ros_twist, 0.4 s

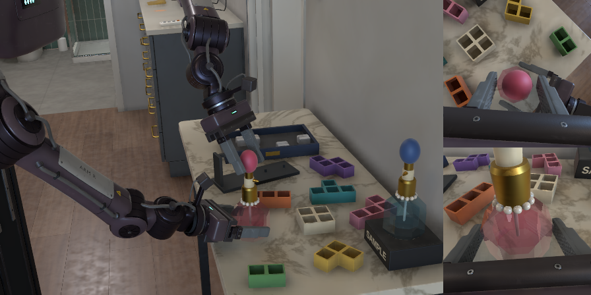R 549 -3 32, 70 63 -34, 67 -75 0, 94. L 551 -4 170, 45 -21 -87, -44 -90 0, 54. Base. Camera 756 -1039 657, -22 89 -39, 97 22 -5

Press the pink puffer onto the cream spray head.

right_twist: {linear: {x: 0.001, y: 0.000, z: 0.000}, angular: {x: 0.01, y: 0.00, z: 0.00}}
right_gripper: {position: 0.094}
left_twist: {linear: {x: 0.000, y: 0.000, z: 0.000}, angular: {x: 0.00, y: 0.00, z: 0.00}}
left_gripper: {position: 0.054}
cmd_vel: {linear: {x: 0.000, y: 0.000}, angular: {z: 0.000}}
